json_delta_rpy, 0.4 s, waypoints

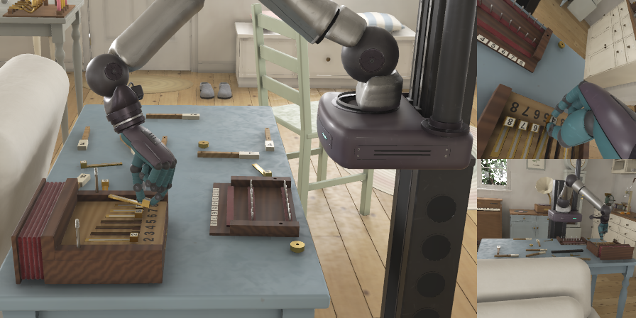R 501 202 879, 20 10 -97, -95 26 -17, 2, tips 16 34 124, 16 58 125, 6 45 62, -10 43 56, -22 42 51. Base. Camera 397 1419 1431, -5 -93 -36, -100 4 2

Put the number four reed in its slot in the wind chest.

{"arm": {"position": {"x": 18.1, "y": 33.0, "z": -19.6}, "rotation": {"roll": 0.2, "pitch": -0.5, "yaw": 15.0}, "grip": 0.00, "thumb": {"thumb_x": 1.3, "thumb_y": 10.8, "thumb_z": -3.6}, "index": {"index_x": 1.6, "index_y": -10.0, "index_z": -3.3}, "middle": {"middle_x": 0.0, "middle_y": 0.0, "middle_z": -0.1}, "ring": {"ring_x": -0.1, "ring_y": 0.3, "ring_z": -0.1}, "little": {"little_x": 0.4, "little_y": 0.0, "little_z": 0.0}}}
